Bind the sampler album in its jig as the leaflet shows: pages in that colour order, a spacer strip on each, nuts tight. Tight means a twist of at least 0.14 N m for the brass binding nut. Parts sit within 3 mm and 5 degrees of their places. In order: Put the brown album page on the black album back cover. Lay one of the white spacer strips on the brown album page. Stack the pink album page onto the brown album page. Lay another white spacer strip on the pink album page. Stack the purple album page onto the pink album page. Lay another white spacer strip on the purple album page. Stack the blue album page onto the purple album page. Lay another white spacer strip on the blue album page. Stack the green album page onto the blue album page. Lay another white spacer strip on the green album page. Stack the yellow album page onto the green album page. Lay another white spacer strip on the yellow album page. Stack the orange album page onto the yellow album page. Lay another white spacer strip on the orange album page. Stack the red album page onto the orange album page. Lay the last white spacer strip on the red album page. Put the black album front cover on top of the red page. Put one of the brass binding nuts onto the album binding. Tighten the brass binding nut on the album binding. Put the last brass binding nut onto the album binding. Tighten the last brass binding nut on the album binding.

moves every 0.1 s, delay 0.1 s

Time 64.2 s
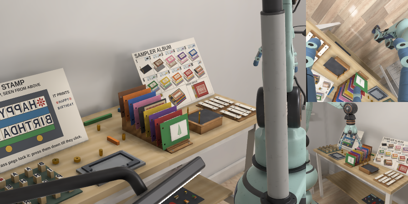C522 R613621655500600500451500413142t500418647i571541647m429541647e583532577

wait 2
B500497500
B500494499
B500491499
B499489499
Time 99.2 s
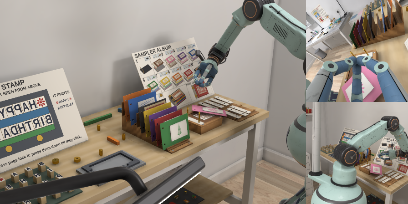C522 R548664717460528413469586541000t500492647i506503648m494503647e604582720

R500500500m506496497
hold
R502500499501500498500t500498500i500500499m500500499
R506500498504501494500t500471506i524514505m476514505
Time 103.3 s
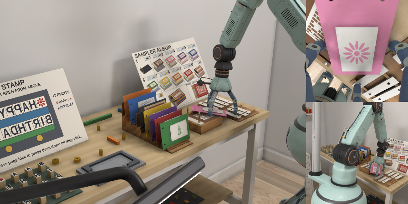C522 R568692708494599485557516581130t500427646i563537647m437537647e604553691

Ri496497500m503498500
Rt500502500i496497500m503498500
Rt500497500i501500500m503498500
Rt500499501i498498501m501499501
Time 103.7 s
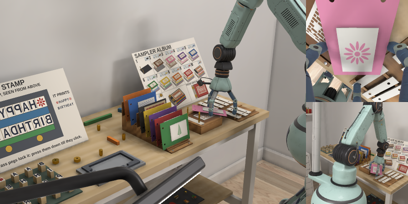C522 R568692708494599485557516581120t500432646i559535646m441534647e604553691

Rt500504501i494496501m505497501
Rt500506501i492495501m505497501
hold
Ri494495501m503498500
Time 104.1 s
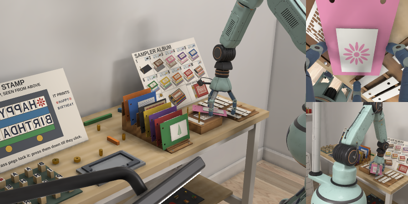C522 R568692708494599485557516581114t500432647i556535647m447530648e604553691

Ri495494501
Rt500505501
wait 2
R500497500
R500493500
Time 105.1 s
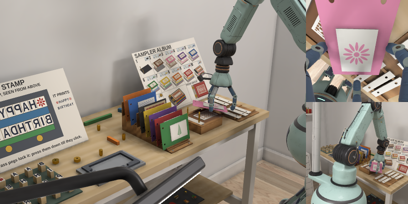C522 R568685708494599486554515583114t500432647i557534647m448530648e608549687

R498484498504487499500
R497488498505484499500t500504501i497494501m499501500
R496490498505483498500
R495491497505484498500
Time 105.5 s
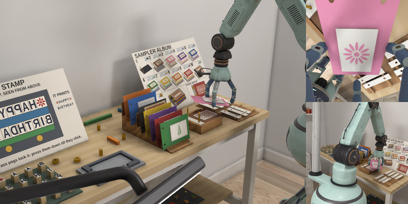C522 R567679707499600492534508594115t500432647i558534647m447530648e609545682

R494492496505484498500t500505501i495494501m501500500
R493492496504483498500
R492493496504484497500m501499500
R491494496504484497500
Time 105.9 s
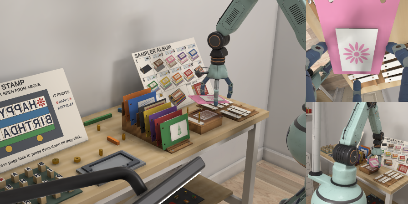C522 R564675706503600499510501600114t500432647i558533647m448530648e609544679

R491495495504483497500
R491497495504484497500
R492498495503486496500
R493499496502488497500
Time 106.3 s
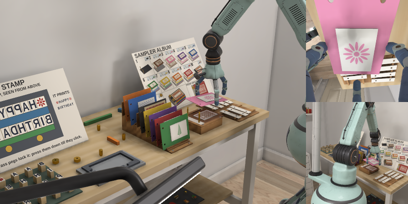C522 R560674704508599506485495599114t500432647i558533647m448530648e607545676

R495499497502491498500
R497500498501495499500
hold
hold
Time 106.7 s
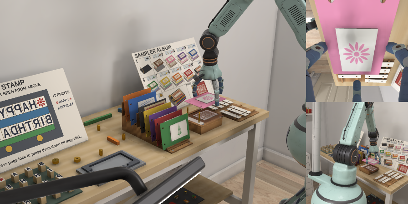C522 R559674703509599508476494597114t500432647i558533647m448530648e606545675

R500500500500500500500
hold
hold
R498503498500500499500
R496506496501500499500
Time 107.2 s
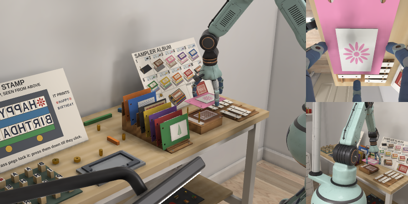C522 R559674703510599508476494597114t500432647i558533647m448530648e605546675

R495507496501499499500
R496507496501499499500
R498507498
R499506499
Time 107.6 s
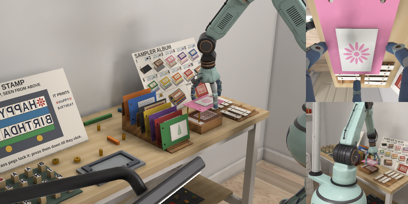C522 R557677701511599510475493597114t500432647i558533647m448530648e602548675

R500506500
R500507500
hold
hold
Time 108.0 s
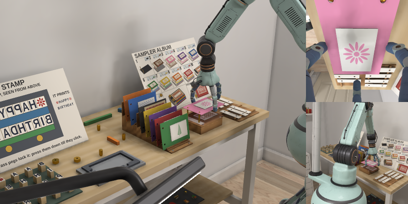C522 R557680701511599510475493597114t500432647i558533647m448530648e600549676

R500500500
hold
R500501500500500499500
R499507500502500497500
R499513499504500496500
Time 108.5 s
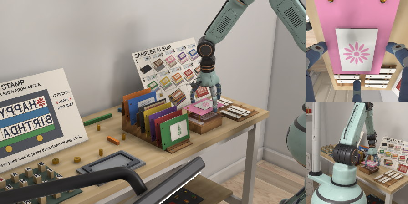C522 R557681701513598511475492597114t500432647i558533647m448530648e599550676

R499515498505500496500
R499514498504500496500t500504500i496495500
R499508499503500497500t500501500i499498500
R500503500t500499500i501501500m499501500
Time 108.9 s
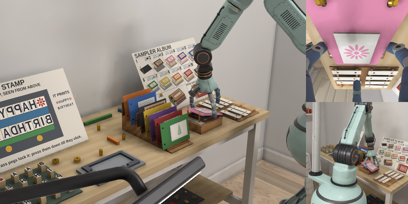C522 R557686701519597517475488596114t500431647i558534647m448530648e593555675

Rt500497500i503502500m497502500
R500500500t500495500i504502500m495503500
Rt500492500i508504500m489506500
Rt500495500i505503500m490506499
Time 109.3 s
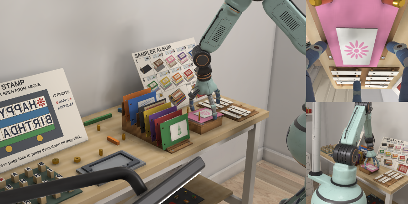C522 R557687701519597517474488596123t500427647i562536647m444532648e593555675

Rt500498500m492504499
Rt500501500m496502499
hold
hold
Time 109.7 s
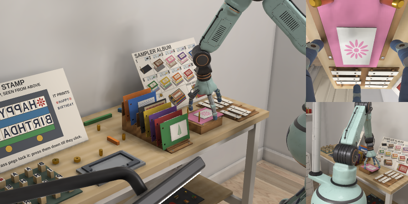C522 R557687701519597517474488596136t500424647i566538647m435537647e593555675

hold
R499494499
R498487499t500502500
R500481502t500505501i495497502m505497501
R505478509499500500500t500502500i498498500m502499500
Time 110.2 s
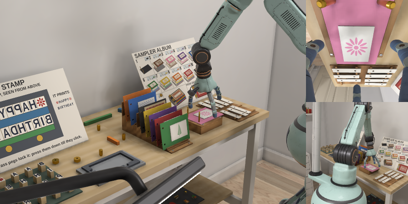C522 R556681701519597517474488596133t500426647i565538647m435537647e596552674

R513480523498500501500t500503501i496497501m504498501
R521485537498500502500t500504501i495497501m504498501
R524496544498500502500t500501500i499500500m501499500
R524506547498500502500t500498499i502502499m498501499
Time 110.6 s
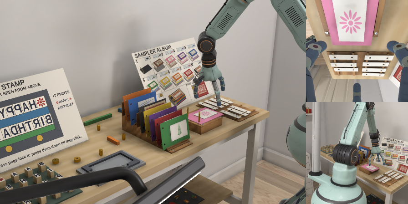C522 R564675715516598514475490596123t500430648i560535648m440535648e604548680

R523512546498500502500
R523513546498500503500
R524513546498500503500
R524512546499501503500
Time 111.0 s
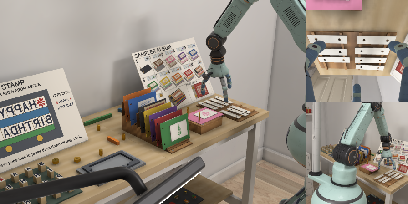C522 R574681735512599510475493597130t500427647i563537647m437536647e607551691

R524513546499501502500
R523512545498500502500
R521511541498500502500
R518510535499500502500
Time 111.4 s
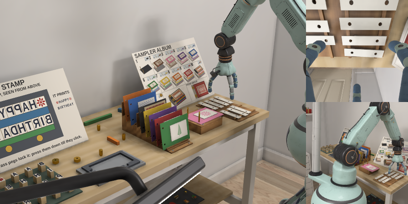C522 R585686755508599506476496597130t500427647i563537647m437536647e611557704

R512507523
R507503513500500501500
R503501505
hold
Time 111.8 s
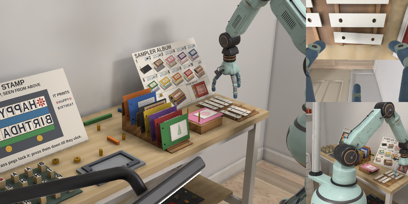C522 R588689762507600505476496597130t500427647i563537647m437536647e613560709

hold
hold
R499512499500503500500
R498523499500505500500
R498522499
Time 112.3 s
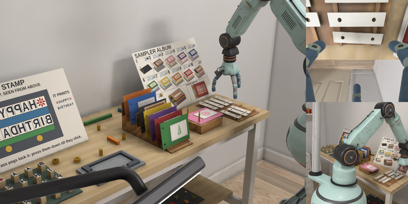C522 R588694762507600505480496598130t500427647i563537647m437536647e611563711

R499513500t500506500i496497500m504498500
R500506499
R499502499t500505500
Ri501500500m503498500
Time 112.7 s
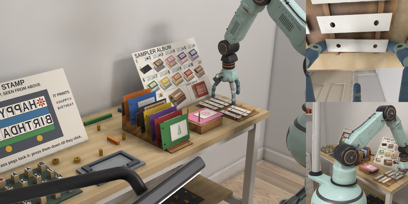C522 R588697761507600505481496598122t500432647i560535647m440534647e610565712

Rt500500501i496498501m503498501
Rt500500501i495497501m503498501
Rt500502501i494496501m504498501
R500500499t500503500
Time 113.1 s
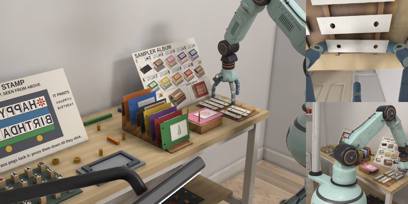C522 R587697761507600505480496598118t500431647i558535647m444532648e610565712

R500494499i497497500m502499500
R499485499i497496500
R497470496t500503500
R493458491
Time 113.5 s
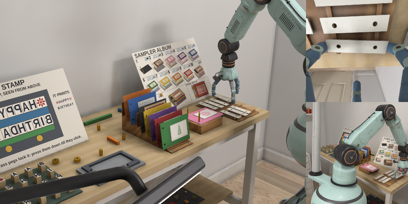C522 R587692761507600505480496598116t500432647i557535647m446531648e612561708

R487460481
R481469470500500500500
R477482461i498495501
R476493457499499500500
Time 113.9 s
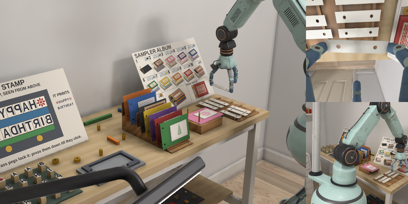C522 R580677751507600506480495598116t500432647i557535647m446531648e612551696

R475498456
R474499455500499500500
R475499455
R475499454499499500500
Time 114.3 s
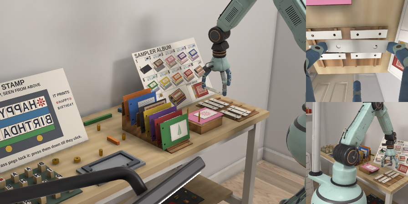C522 R568676728507600507479495598116t500432647i559534647m446531648e608548687

R475499455
R475499455499499501500
R475499455
R475499455499499500500
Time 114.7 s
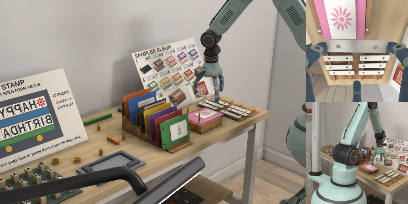C522 R558675711507600506478495597116t500432647i559534647m446531648e604547678

R478499460
R481499467500499500500
R487500477
R493500487
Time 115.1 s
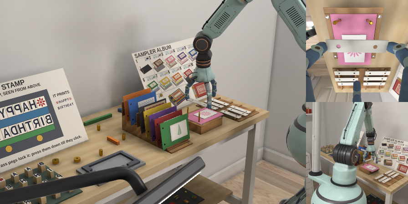C522 R549675695507599507476495597116t500432647i559534647m446531648e601548672

R497500495
hold
R500500500
hold
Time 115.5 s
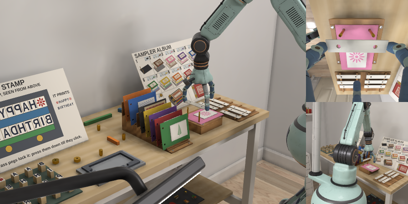C522 R548675692507600507476495597116t500432647i559534647m446531648e600548672

hold
R497503498499499500500
R495506495
R495507495
R496506496
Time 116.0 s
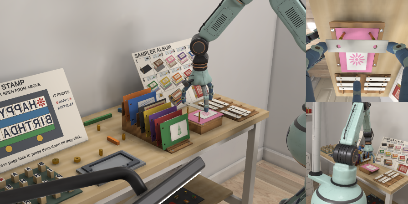C522 R546677691507600506475496597116t500432647i559534647m446531648e598549672

R498505498
R499505499
R499504500
R500504500
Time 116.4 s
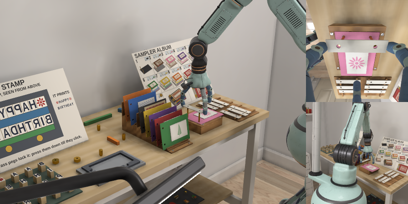C522 R545679690507600506475496597116t500432647i559534647m446531648e597550672

hold
hold
R500500500
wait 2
R500501500
R500503500
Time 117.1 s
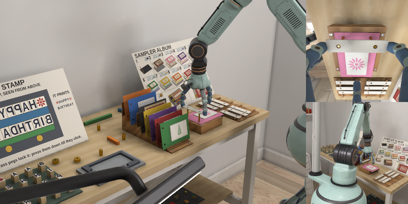C522 R545680690507600506475496597116t500432647i559534647m446531648e596551672

R500505500
R500508500
R500517500
R500524500i498497501
